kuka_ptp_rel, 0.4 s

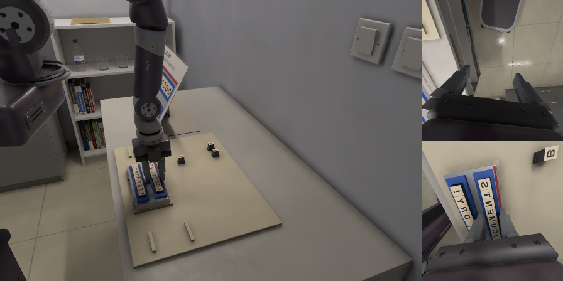R joints 75 28 74 86 2 -8 87, 115 -400 864, 0 0 -100, 28 -96 0, 31. L joints -35 23 36 98 0 24 35, 350 -15 1031, 0 0 -100, 0 100 0, 94. Torso joints 865. Base. Camera -559 -495 1381, 86 -8 -51, -9 -100 2

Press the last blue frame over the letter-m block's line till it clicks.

R: PTP_REL {A1 0.07, A2 -1.52, A3 0.23, A4 1.36, A5 -0.56, A6 -0.37, A7 0.48}
R: GRIP(45.8)
L: PTP_REL {A1 0.13, A2 -0.07, A3 0.12, A4 0.16, A5 0.10, A6 -0.25, A7 -0.23}
